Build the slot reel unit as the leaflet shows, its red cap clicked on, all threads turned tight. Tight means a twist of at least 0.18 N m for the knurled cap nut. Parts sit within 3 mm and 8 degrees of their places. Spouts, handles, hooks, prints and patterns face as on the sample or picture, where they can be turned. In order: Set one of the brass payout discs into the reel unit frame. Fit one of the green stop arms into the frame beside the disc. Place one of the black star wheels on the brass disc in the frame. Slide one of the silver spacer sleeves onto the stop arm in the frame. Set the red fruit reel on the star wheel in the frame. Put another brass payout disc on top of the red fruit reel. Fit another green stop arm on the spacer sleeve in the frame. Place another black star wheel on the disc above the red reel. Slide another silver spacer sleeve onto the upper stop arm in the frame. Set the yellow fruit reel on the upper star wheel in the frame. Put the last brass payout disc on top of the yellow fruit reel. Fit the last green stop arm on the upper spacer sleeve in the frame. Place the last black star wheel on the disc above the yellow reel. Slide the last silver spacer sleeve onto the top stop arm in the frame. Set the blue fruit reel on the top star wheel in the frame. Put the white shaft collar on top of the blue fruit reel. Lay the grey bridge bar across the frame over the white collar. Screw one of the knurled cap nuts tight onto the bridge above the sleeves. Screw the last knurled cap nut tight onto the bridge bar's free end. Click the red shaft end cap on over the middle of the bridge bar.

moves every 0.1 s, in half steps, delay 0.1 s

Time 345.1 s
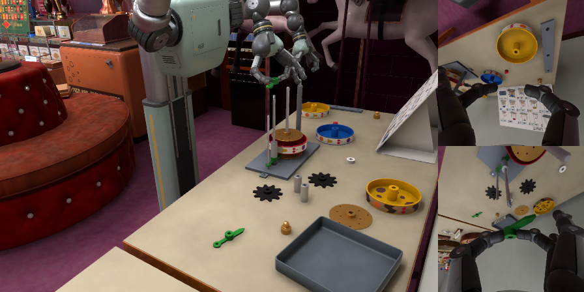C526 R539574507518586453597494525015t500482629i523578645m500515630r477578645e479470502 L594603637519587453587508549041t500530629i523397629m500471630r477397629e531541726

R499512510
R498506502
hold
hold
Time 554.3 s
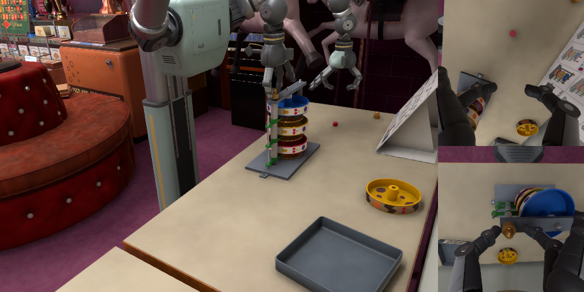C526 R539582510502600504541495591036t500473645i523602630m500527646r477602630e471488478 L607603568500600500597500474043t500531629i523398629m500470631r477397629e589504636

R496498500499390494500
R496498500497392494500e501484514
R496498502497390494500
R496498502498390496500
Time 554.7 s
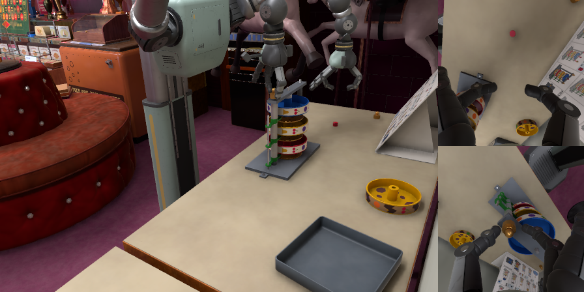C526 R538582510502600504461497592036t500473645i523602629m500527646r477603629e470485480 L608603568500600500597500474043t500531629i523398629m500470631r477397629e589504636

R498498500498392496500e503484514
R498500498499390494500e503496506
R498498500499388494500
R498500500499390494500e504502500
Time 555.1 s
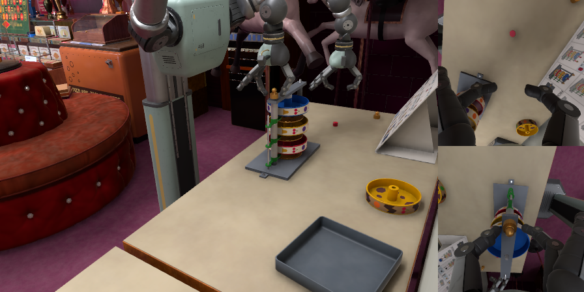C526 R538582510502600504406500533036t500473645i523602629m500527646r477603629e469483482 L608603568500600500597500474043t500531629i523398629m500470631r477397629e589504636

R498498500497392494500e506508497
R498498500496390496500
R498498500498390496500
R500498500499390494500e504498504
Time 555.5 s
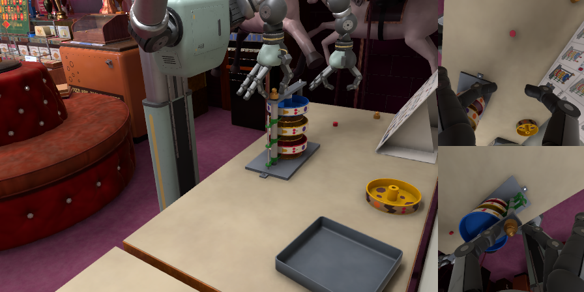C526 R538582509502600504412503452036t500473645i523602629m500527646r477603629e469483482 L607603568500600500597500474043t500531629i523398629m500470631r477397629e589504636

R500500500499392494500e507512493
R498500500498390496500
R498498500498390496500
R500496502499390494500
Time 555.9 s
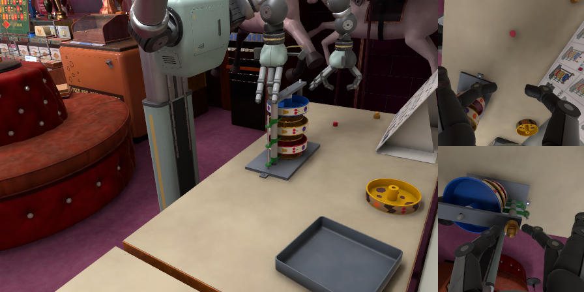C526 R538582509501600504476505403036t500473645i523602629m500527646r477603629e470483482 L607603568500600500597500474043t500531629i523398629m500470631r477397629e589504636

R500498504499396494500
R498498502498438496500
R498498500498478498500
hold
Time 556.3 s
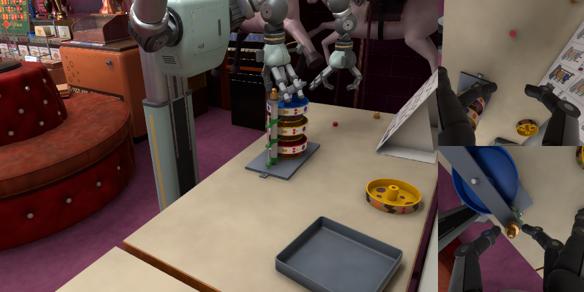C526 R539582510502600504544503410036t500473645i523602629m500527646r477603629e469480485 L607603568500600500597500474043t500531629i523398629m500470631r477397629e589504636

R498500502500500500500
Rt500501500m500499500
R498500502500504500500t500504500m500496500
R498500500500508500500
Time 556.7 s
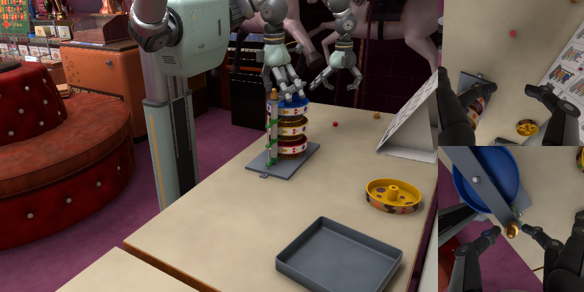C526 R539582510502600504545503411036t500473645i523602629m500526646r477603629e469480485 L608603568500600500597500474043t500531629i523398629m500470631r477397629e589504636

Rt500504500m500496500
Rt500504500m500496500
Rt500504500m500496500
R498500502500508500500t500504500m500496500
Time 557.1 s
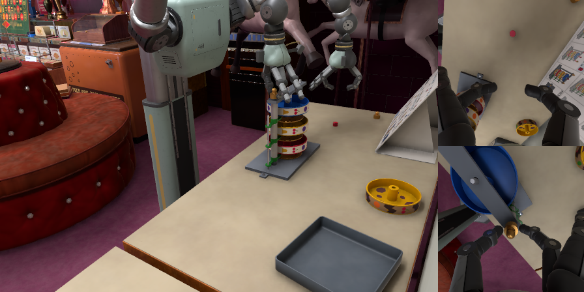C526 R539582509502600504542503409026t500477645i523602629m500521646r477603629e470480484 L607603568500600500597500474043t500531629i523398629m500470631r477397629e589504636

R498500502500546502500t500504500m500496500
R496498500502588504500t500504500m500501500
R496498500502604504500t500504500m500501500e503518486
R496500500502608504500t500503499i500499501m500493498r500499501
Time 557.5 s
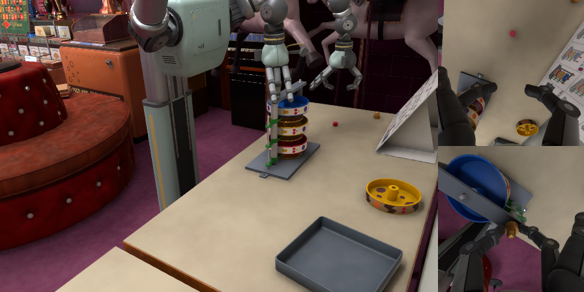C526 R539582509502600504499504400022t500480645i523602629m500520647r477603629e470482483 L608603568500600500597500474043t500531629i523398629m500470631r477397629e589504636

R498500502502610504500t500510496i500495504m500482494r500497503
R496500502502608504500t500517492i500494505m500473488r500493506e505516488
R496498502502610504500t500518492i500494505m500472487r500493506
R496498502502610504500t500518492i500494505r500493506
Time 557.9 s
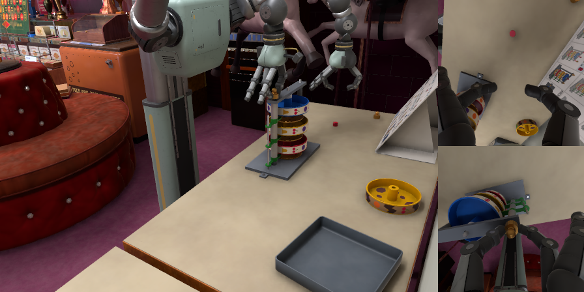C526 R539582509502600504425504434018t500482644i523598633m500518646r477599633e470486480 L608603568500600500597500474043t500531629i523398629m500470631r477397629e589504636

R496498504504608504500i500494505r500493505e505514492
R496498504504610504500i500493505r500494504
R496498504502610504500i500493504r500495503
R496498506502608504500i500494504r500494504
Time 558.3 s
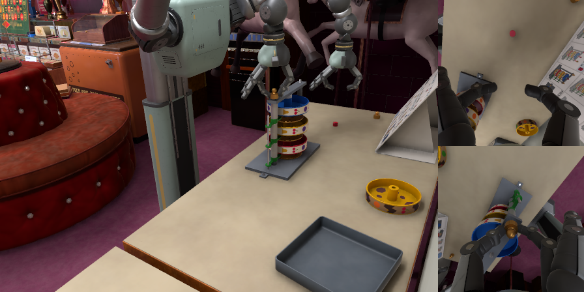C526 R539582509503600504401502510018t500482644i523591638m500517646r477591639e470489477 L608603568500600500597500474043t500531629i523398629m500470631r477397629e589504636

R496498506503610506500i500494504r500494504e508514495
R496498506503608506500i500493504r500494503
R497498508502610504500i500497502m500474488r500498501e508508499
R497498508502608504500r500499500e505494506
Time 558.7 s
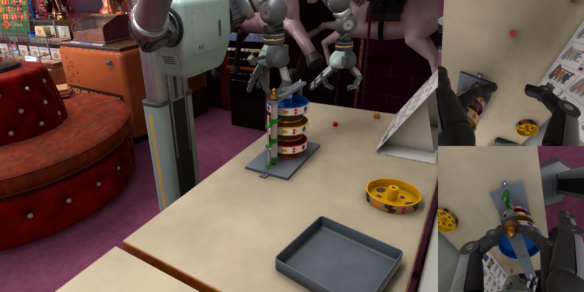C526 R539583509502600504441498581017t500481644i523583643m500517646r477584643e471493475 L608603568500600500597500474043t500531629i523398629m500470631r477397629e589504636

R497498508504610504500i500499500r500497501e506496504
R497498508504608504500i500500499e508508497
R500498506504610504500r500496502e508504501
R500498506504608504500i500497501r500496502e505496506
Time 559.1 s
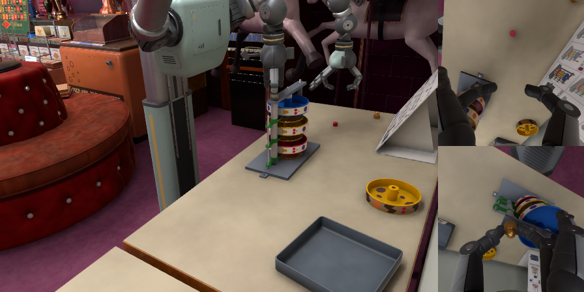C526 R539582509503600503521496598017t500481644i523582643m500516646r477581644e471493475 L607603568500600500597500474043t500531629i523398629m500470631r477397629e589504636

R500498506504608504500i500495502r500497501
R500498506504606504500e508510497
R501498506504608504500e506494504
R501498506502610504500e503492506
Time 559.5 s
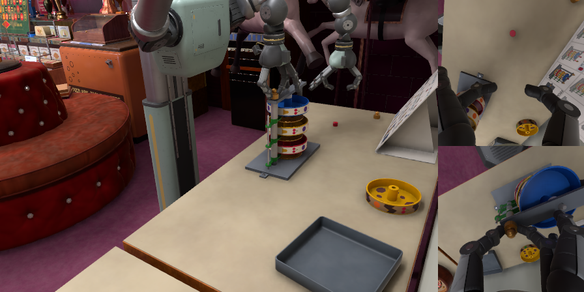C526 R539583509502600504586497551017t500481644i523578644m500517646r477577645e471493475 L607603568500600500597500474043t500531629i523398629m500470631r477397629e589504636

R501496506502610504500
R502498504502604502500
R500498504502576502500e502510494
R500496504502548500500
